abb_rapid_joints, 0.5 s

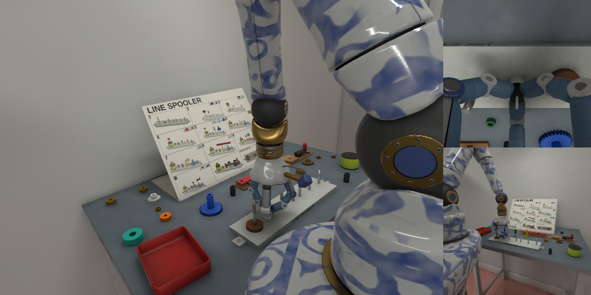R joints 15 28 -32 141 46 21 -124, 269 -204 826, 1 0 -100, 81 59 0, 8, tips 0 -13 132, 11 6 132, -10 6 132. Torso joints 530. Base. Camera 131 288 1185, 43 -83 -35, -90 -43 -8
MoveAbsJ [15.4,28.4,-31.7,140.5,46.3,20.6,-124.4], vmax, fine, tool0;
g_MoveTo 8.4;
Set_thumb [0.0,-12.7,131.5];
Set_index [10.7,6.2,132.4];
Set_middle [-10.1,5.8,132.0];
Set_torso [530.2];
Set_base [0.0,0.0,0.0];

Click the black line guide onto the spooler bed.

MoveAbsJ [10.1,25.2,-37.7,140.6,40.4,24.1,-119.0], vmax, fine, tool0;
g_MoveTo 15.8;
Set_thumb [0.0,-17.1,131.6];
Set_index [14.7,8.6,132.4];
Set_middle [-13.7,7.9,132.5];
